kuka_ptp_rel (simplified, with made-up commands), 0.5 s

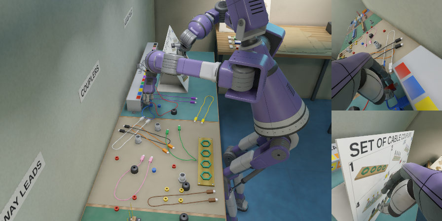R joints 132 39 -111 118 68 -100 132, 489 -184 178, 0 0 -100, 58 -82 0, 20, tips 15 29 125, 23 65 126, 6 64 125, -10 40 66. L joints 114 1 -120 51 93 -100 158, 560 99 57, 0 1 -100, 33 -95 -1, 8, tips 16 -35 124, 24 -58 125, 7 -58 125, -11 -43 56. Torso joints 424. Base. Camera -96 1207 966, 35 -71 -60, -90 -44 -1

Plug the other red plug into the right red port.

R: PTP_REL {A1 -0.01, A2 -0.03, A3 0.00, A4 -0.05, A5 0.00, A6 0.01, A7 -0.02}
R: GRIP(20.1)
L: PTP_REL {A1 -0.91, A2 -1.21, A3 -0.23, A4 -4.06, A5 -1.25, A6 0.76, A7 -0.07}
L: GRIP(0.0)
